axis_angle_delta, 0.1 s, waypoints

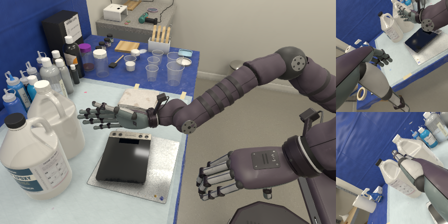R 871 74 254, 43 90 -5, 90 -44 -6, 32, tips 61 118 82, 27 159 110, 4 171 116, -18 161 111, -42 136 96. L 520 183 309, 0 0 -100, -100 0 0, 114, tips 15 24 137, 21 -109 141, 4 -109 141, -13 -110 136, -28 -111 118. Camera 657 428 713, 8 -74 -67, -98 -17 8

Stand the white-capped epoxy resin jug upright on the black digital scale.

right position: 3.4 0.6 -0.1; rotation: -0.94 0.23 0.23 0.4; gripper: 3.2; thumb: 0.1 0.0 0.0; index: 0.0 0.0 0.0; middle: 0.0 -0.1 0.1; ring: 0.0 0.1 0.0; little: 0.0 0.0 0.0
left position: 0.0 -0.1 0.0
